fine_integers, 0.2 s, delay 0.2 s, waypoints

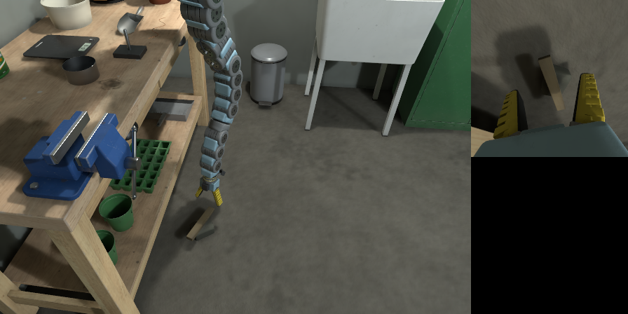R 196 -24 144, 20 -9 -98, 42 91 0, 92. Base. Camera 1220 185 1444, -72 -5 -70, -6 100 -1
19579,-2413,14386,6332,28597,-656,9200,0,0,0

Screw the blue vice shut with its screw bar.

19617,-2442,14323,6325,28617,-683,9200,3919,-257,740
